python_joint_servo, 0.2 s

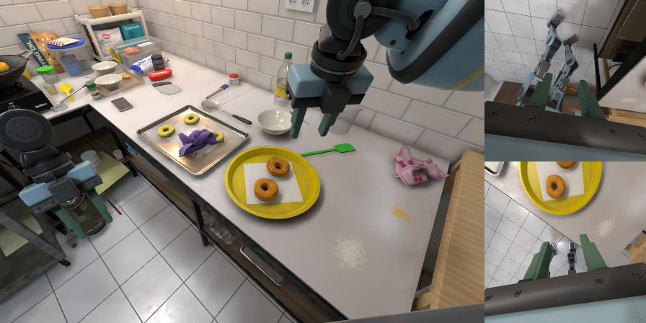R joints 121 39 -80 107 -83 101 67, 467 -167 1152, 15 0 -99, 2 -100 0, 46. L joints 111 58 -99 102 117 -88 78, 404 276 990, -38 -28 -88, 60 -80 0, 41. Torso joints 470. Base. Head -6 45. Camera 153 -7 1393, 71 -7 -70, -10 -99 0
right.servo_j([2.108, 0.680, -1.398, 1.865, -1.455, 1.758, 1.176])
right.gripper.move(0.046)
left.servo_j([1.930, 1.019, -1.736, 1.772, 2.050, -1.539, 1.361])
left.gripper.move(0.041)
torso.move(0.470)
base.move(0.000, 0.000, 0.000)
head.move(-0.101, 0.779)

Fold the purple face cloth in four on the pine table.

right.servo_j([2.109, 0.687, -1.397, 1.873, -1.454, 1.758, 1.177])
left.servo_j([1.932, 1.019, -1.736, 1.779, 2.049, -1.539, 1.367])
base.move(0.016, 0.022, 0.036)
